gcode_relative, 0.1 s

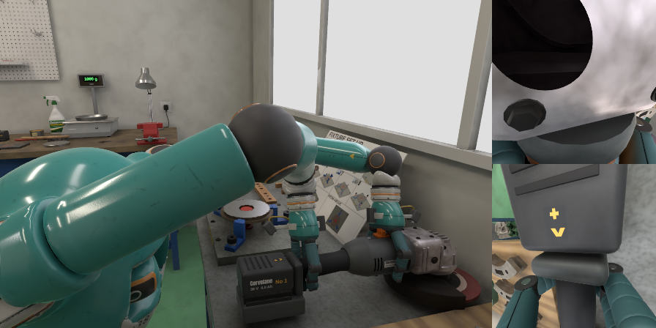R 452 60 59, 11 -38 -92, -26 88 -39, 0, tips 0 -7 141, 12 0 143, -12 0 143. L 620 115 62, 1 -39 -92, 28 -88 38, 38, tips 0 30 144, 12 -25 144, -12 -26 145. Base. Camera 398 -487 455, -12 96 -26, 99 12 -1

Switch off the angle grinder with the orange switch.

T2 G91 G1 X0.0 Y0.0 Z0.0 A0.0 B0.0 C0.0 S22.6
